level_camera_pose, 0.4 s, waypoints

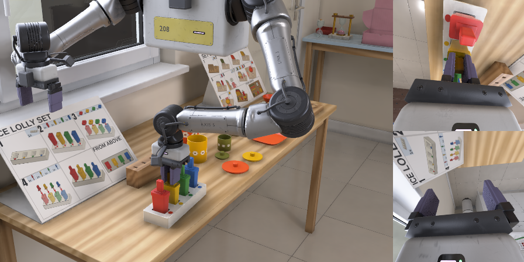R -405 412 1184, 0 100 0, 88 0 -48, 94. L -64 634 1196, 0 100 -1, -87 1 49, 17. Base. Camera 747, 1 38 93, 100 -1 0
R399603546500600500588500452094 L484659549500600499413501549017 B500500500

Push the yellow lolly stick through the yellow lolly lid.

L484659549500600500413501549057
